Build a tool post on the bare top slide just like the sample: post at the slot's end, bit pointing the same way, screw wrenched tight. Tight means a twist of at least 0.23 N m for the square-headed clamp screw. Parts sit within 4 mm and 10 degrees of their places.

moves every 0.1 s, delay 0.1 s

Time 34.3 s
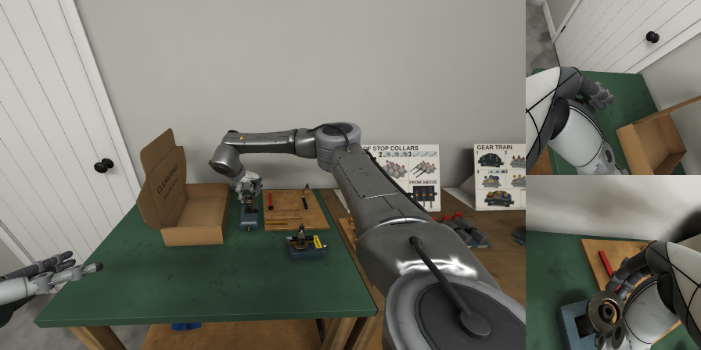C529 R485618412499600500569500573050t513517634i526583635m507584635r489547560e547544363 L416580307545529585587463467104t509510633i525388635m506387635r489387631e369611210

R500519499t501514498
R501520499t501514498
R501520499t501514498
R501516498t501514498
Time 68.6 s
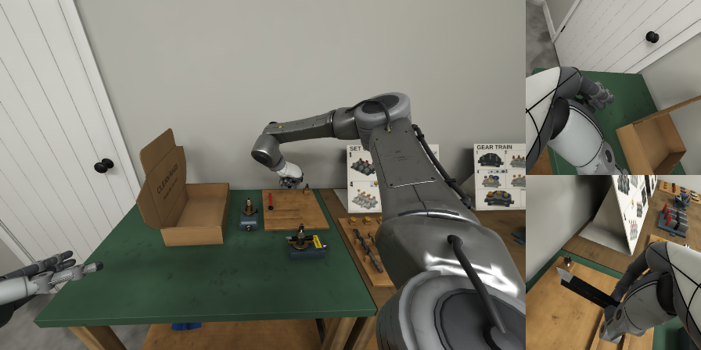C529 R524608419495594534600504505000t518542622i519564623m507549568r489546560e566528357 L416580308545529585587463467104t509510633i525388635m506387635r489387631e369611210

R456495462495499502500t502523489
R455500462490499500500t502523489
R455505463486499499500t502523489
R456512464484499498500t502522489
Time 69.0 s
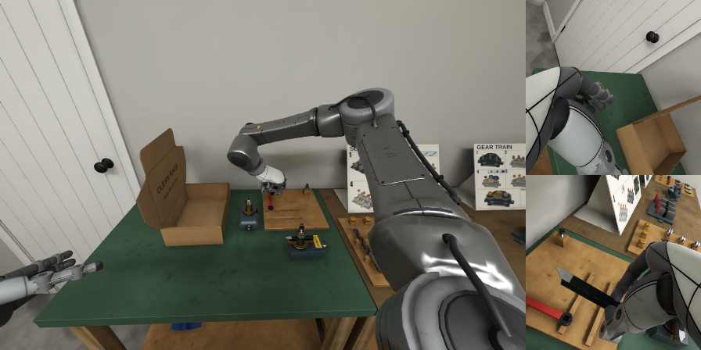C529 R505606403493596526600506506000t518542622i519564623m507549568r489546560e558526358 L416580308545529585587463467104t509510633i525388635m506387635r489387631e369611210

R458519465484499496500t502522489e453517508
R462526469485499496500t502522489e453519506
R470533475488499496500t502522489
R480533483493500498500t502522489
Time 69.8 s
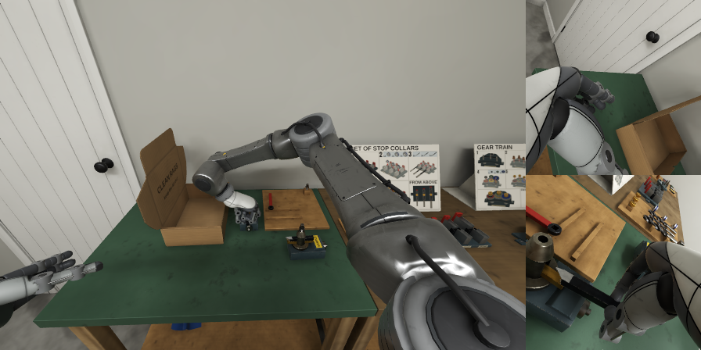C529 R485627385501600500600499506000t518542622i519564623m507549568r489546560e532540362 L416580307545529585587463467104t509510633i525388635m506387635r489387631e369611210

R501499499t502522489
Rt502522488
Rt502523488
Rt502523489
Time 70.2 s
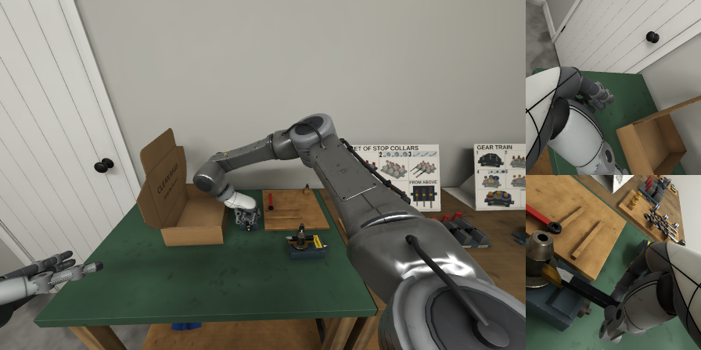C529 R485627385500600500600500506000t518542622i519564623m507549567r489546560e533540362 L416580307545529585587463467104t509510633i525388635m506387635r489387631e369611210

R500501501502502501500t501523489
R499503503504504501500t501522488
R499503504503504501500t501523488
R499500505t501523488
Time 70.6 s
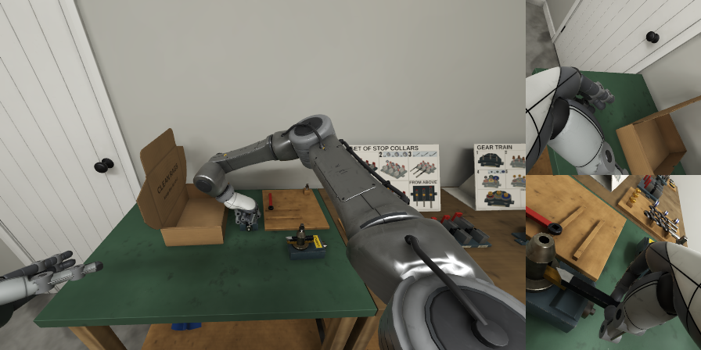C529 R485628386499600503600501503000t518542622i519564623m507549567r489546560e532541362 L416580307545529585587463467104t509510633i525388635m506387635r489387631e369611210

R500499506t501523488
R501498505501500500500t501523488
R502498504t501523488i504478488
R502498504t501523488
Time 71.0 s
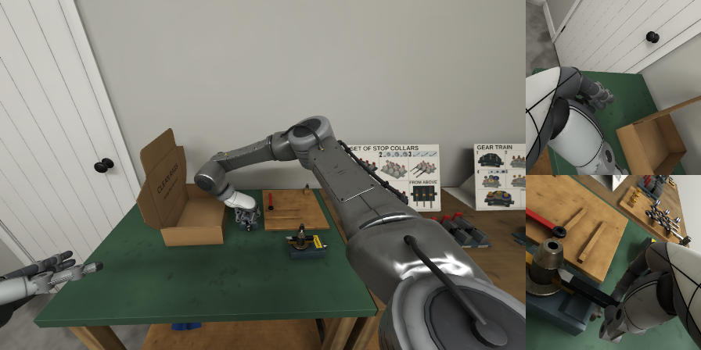C529 R485628389499600504600501502000t518542622i519564623m507549567r489546560e532541362 L416580307545529585587463467104t509510633i525388635m506387635r489387631e369611210

R502498506t501523488
R502498508t501522489i503478488
Rt501522489
Rt501522489
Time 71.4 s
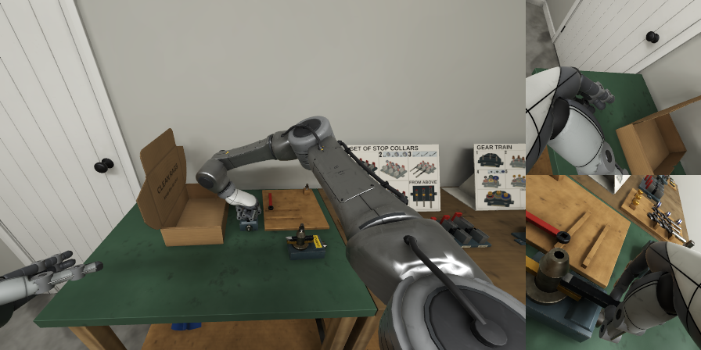C529 R485628392499600504600501501000t518542622i519565623m507549567r489546560e532542362 L416580307545529585587463467104t509510633i525388635m506387635r489387631e369611210

Rt501523489
Rt501523488
R501498500t501523488
R501499503503498501500t501523488
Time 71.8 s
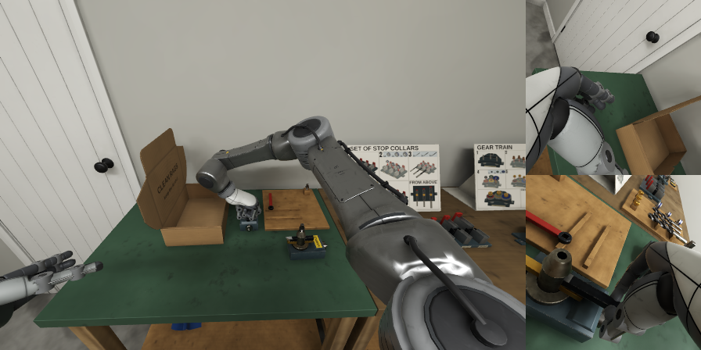C529 R485628392499600504600501502000t518542622i519564623m507549567r489546560e532542362 L416580307545529585587463467104t509510633i525388635m506387635r489387631e369611210

R501499507505497501500t501523488
R500498512504498501500t501523488
R500499517t501522488
R500500519501500500500t501522488
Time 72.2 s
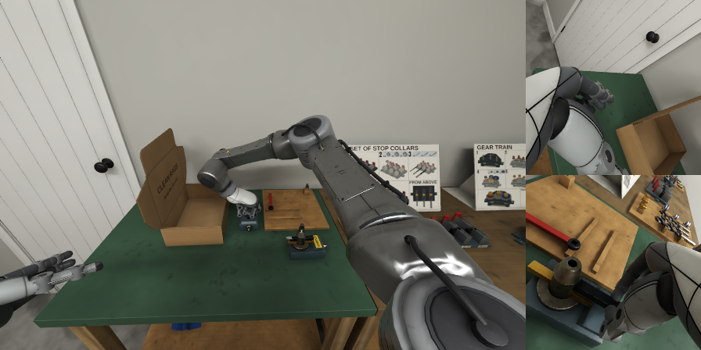C529 R485628396497600508600502504000t518542622i519565623m507549567r489546560e532541362 L416580307545529585587463467104t509510633i525388635m506387635r489387631e369611210

R500500519t501523488
R499500514t501523488
R500500508t501523488
R500500503t501522488
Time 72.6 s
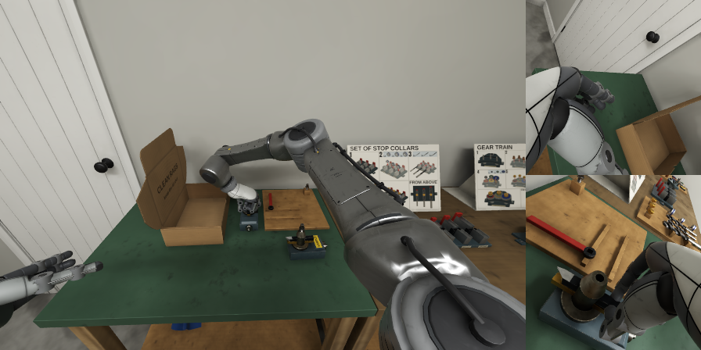C529 R485629404498600508600502504000t518542622i519565623m507549567r489546560e529543362 L416580307545529585587463467104t509510633i525388635m506387635r489387631e369611210

Rt501522488
Rt501523488
Rt501523488
Rt500517492i503483492
Rt500506498i501494498
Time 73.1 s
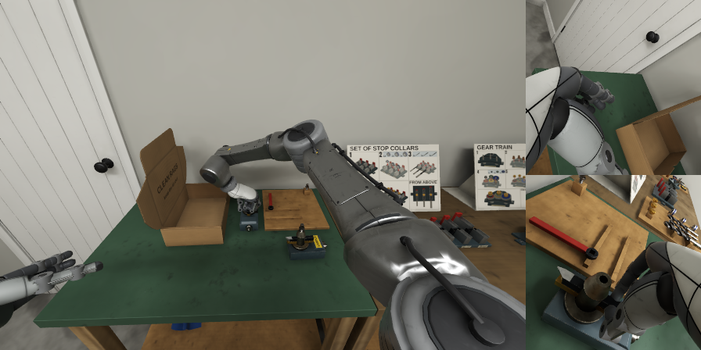C529 R485629404498600509600502504000t518542622i519565623m507549567r489546560e529544362 L416580307545529585587463467104t509510633i525388635m506387635r489387631e369611210

Rt500499500i500500501
Ri500501500
Rt500499499
Ri500500499
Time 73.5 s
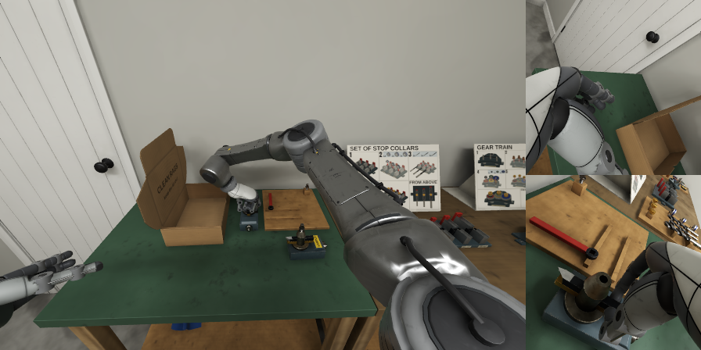C529 R485629404497600509600502504001t518541622i518567624m507549567r489546560e529544362 L416580307545529585587463467104t509510633i525388635m506387635r489387631e369611210

Rt500497500i500502499
Rt498491500i499506499m500499504r500499503
Rt498489500i499509499m500499506r500499506
Ri500505500m500500506r500499506
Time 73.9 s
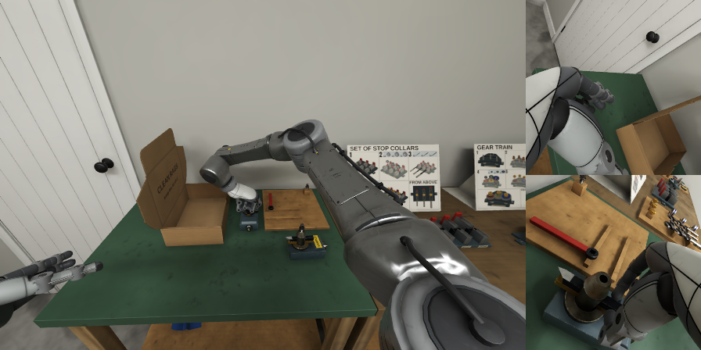C529 R485629404497600509600502504009t517535622i518571623m507548570r489546562e529544362 L416580307545529585587463467104t509510633i525388635m506387635r489387631e369611210

Ri500501500m499500507r500499506
Ri500497500m499500506r500499505
Rm500499505r500499504
Rm500500502
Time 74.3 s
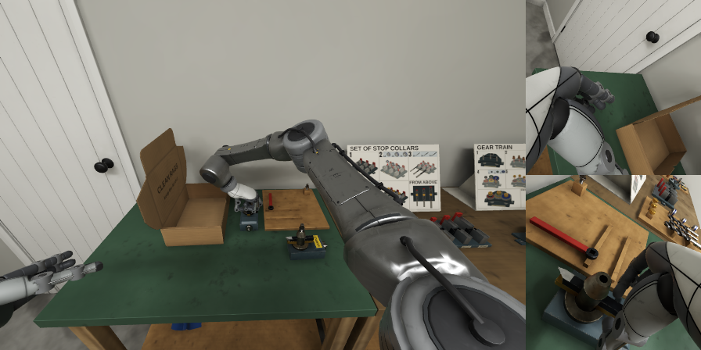C529 R485629404498600509600502504015t516529622i518573623m506547578r489544570e529544362 L416580307545529585587463467104t509510633i525388635m506387635r489387631e369611210

R501498498m500500501
R501496494
R501493489
R501486489
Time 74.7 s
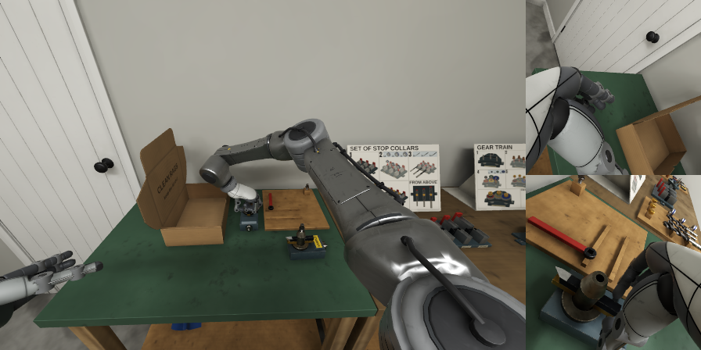C529 R485628403498600509600502504015t516529622i518572623m507547580r489544571e529543362 L416580307545529585587463467104t509510633i525388635m506387635r489387631e369611210

R501479491
R501478494
R501482495
R500489497
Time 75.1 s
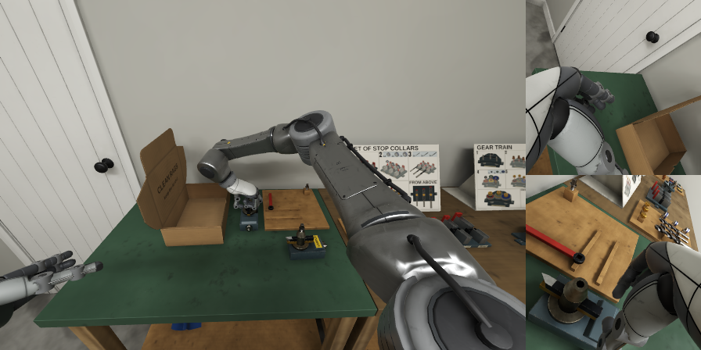C529 R485620400497600509600502504015t516529622i518572623m507547580r489544571e532538361 L416580307545529585587463467104t509510633i525388635m506387635r489387631e369611210

hold
hold
hold
R508495504501495499500t500501500
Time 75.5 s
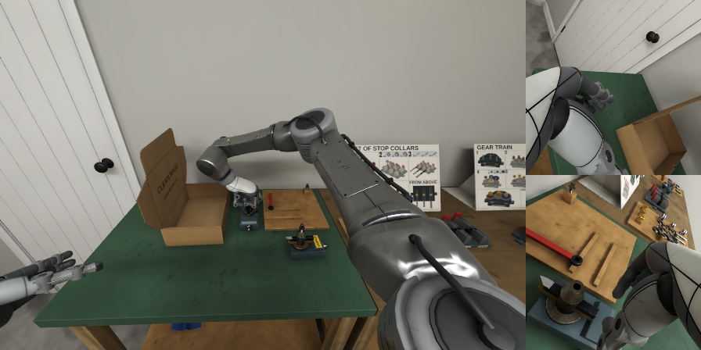C529 R485619399497600509600502504015t516529622i518572623m507547580r489544571e532537361 L416580307545529585587463467104t509510633i525388635m506387635r489387631e369611210

R516489510503489498500t501504501i501496501
R524485515505484498500
R530483519507480497500t500502499i500498499
R537483525511476497500t501510497i501490496m500500498r500500498
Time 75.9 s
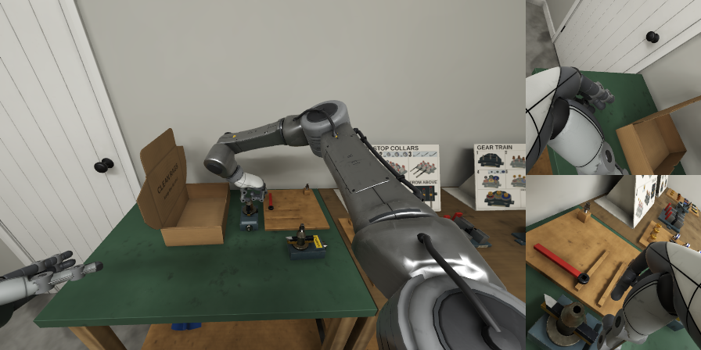C529 R492615405498599514598499522010t517532623i519569624m507547580r489544571e538533361 L416580307545529585587463467104t509510633i525388635m506387635r489387631e369611210

R542483529514473497500t500501500i500499500m500500501r500500501
R547485531515471495500m500500501e550483489
R548487532514471494500e551486486
R548489533509471491500
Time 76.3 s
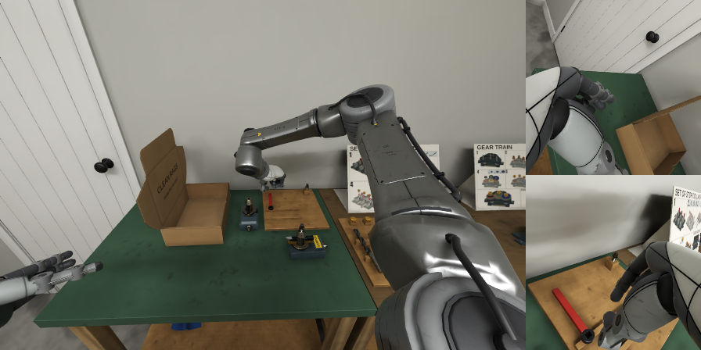C529 R509608419495595531581486557007t517534622i519567623m507547580r489544572e558524357 L416580307545529585587463467104t509510633i525388635m506387635r489387631e369611210

R548490534504471487500
R546492535498473483500
R542494533493475481500
R538496531488477480500
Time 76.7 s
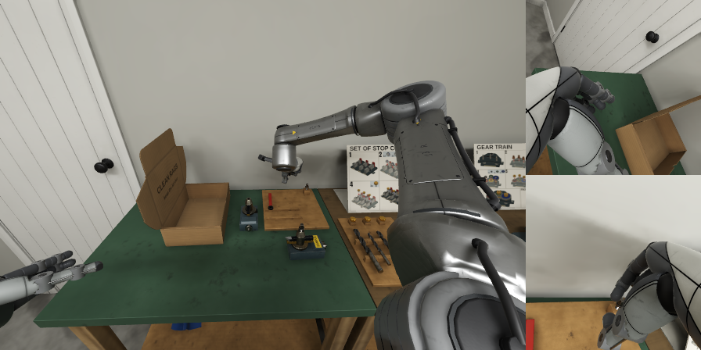C529 R528605434501595531547472584008t517534622i519568624m507547580r489544572e577522351 L415580308545529585587463467104t509510633i525388635m506387635r489387631e369611210

R535497530485479480500
R533499529484481482500
R531502527483482484500
R526505523485484486500
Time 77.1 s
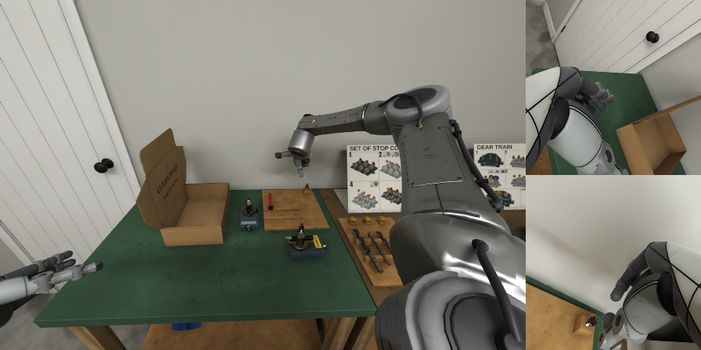C529 R544605446522597512513485598008t517534622i519568624m507547580r489544572e580524351 L415580308545529585587463467104t509510633i525388635m506387635r489387631e369611210

R521508518489486490500
R514515510493490494500
R508518505497495497500
R502512501
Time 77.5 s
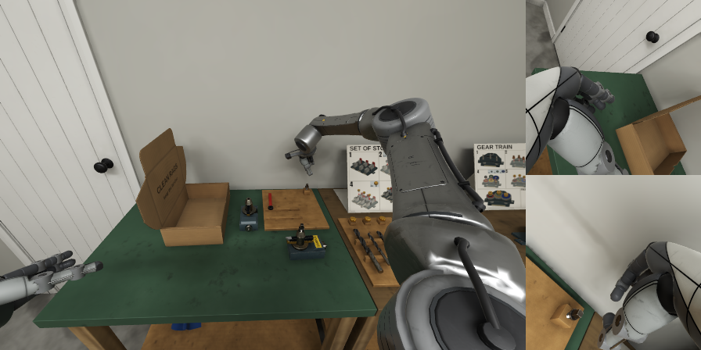C529 R552610452534594502494500600008t517534622i519568624m507547580r489544572e577531354 L415580307545529585587463467104t509510633i525388635m506387635r489387631e369611210

R499504499
hold
hold
hold
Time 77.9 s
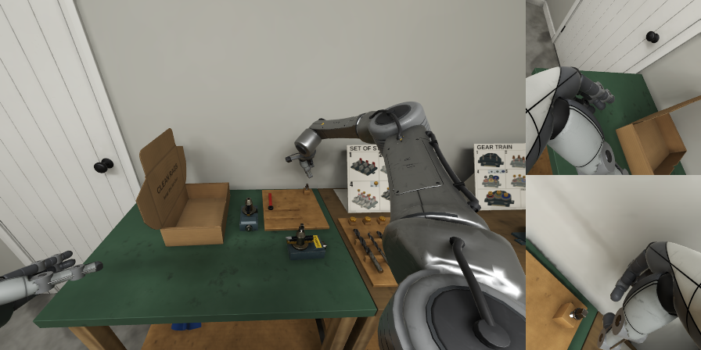C529 R553613453534594502494500600008t517534622i519568624m507547580r489544572e576533355 L415580307545529585587463467104t509510633i525388635m506387635r489387631e369611210

hold
R502508499500498500500t499497500i499503500
R503518499500496500500e496509504
R503524499500496500500
R502523499
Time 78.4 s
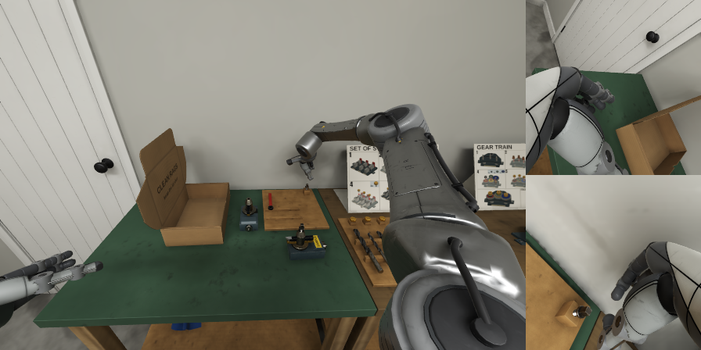C529 R553617453534594503491500600011t517531622i518570624m507547580r489544572e576534355 L416580308545529585587463467104t509510633i525388635m506387635r489387631e369611210

R501521498
R500517498
R499513498
R500508498500499500500
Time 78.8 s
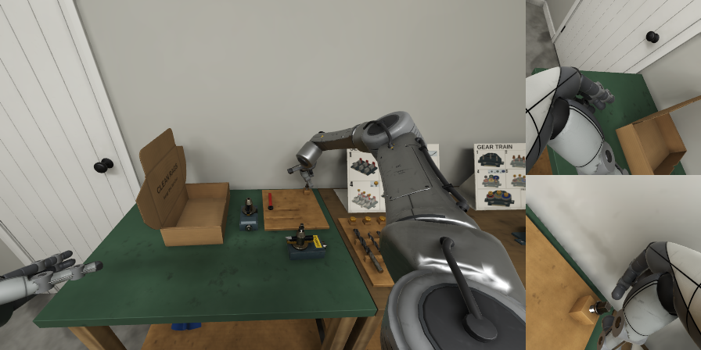C529 R554626453534594504489500599012t516531622i518571624m507547580r489544572e575538357 L415580307545529585587463467104t509510633i525388635m506387635r489387631e369611210

R500503498
hold
hold
hold
hold
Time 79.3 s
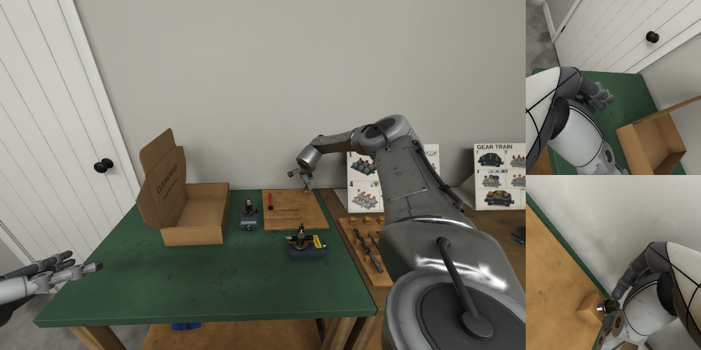C529 R554629453534594504488500599012t516531622i518571624m507547580r489544572e574540357 L415580307545529585587463467104t509510633i525388635m506387635r489387631e369611210

hold
R500498498
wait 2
R499498498t501504500i501496500
Rt501505500i501495500
Rt501505500i501495500
Rt501505500i500495500
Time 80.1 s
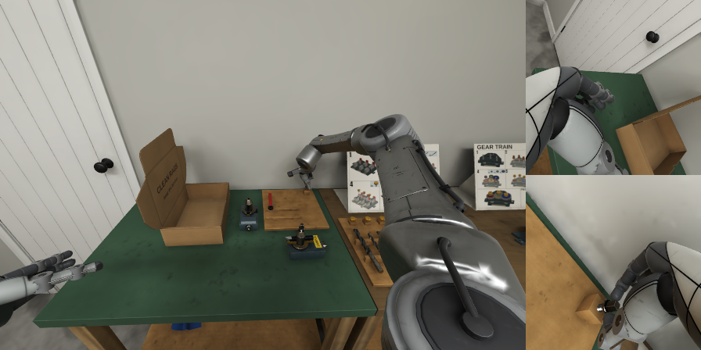C529 R554629453534594504488500599006t517534622i519567624m507547580r489544572e574540357 L416580308545529585587463467104t509510633i525388635m506387635r489387631e369611210

Rt501505500i500495500
Rt501505500i500495500
Rt501505500i500499500
Rt500503499i501496498r500500499
